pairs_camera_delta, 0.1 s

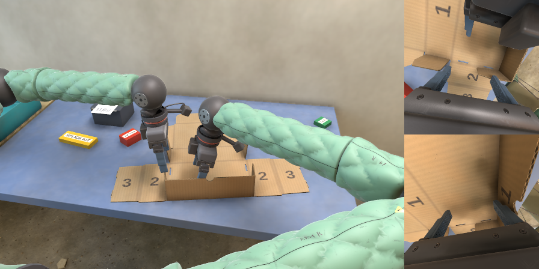R -13 113 936, -23 80 55, 5 58 -81, 96. L -108 65 933, 12 82 56, 5 55 -83, 91. Camera 1466, -3 -82 -57

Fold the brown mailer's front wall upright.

R: position x=-3 y=-44 z=-36 rotation rx=+0.6 ry=-0.5 rz=-0.2 grip=+12 | L: position x=-1 y=+3 z=+5 rotation rx=+1.3 ry=-0.2 rz=+0.0 grip=-1
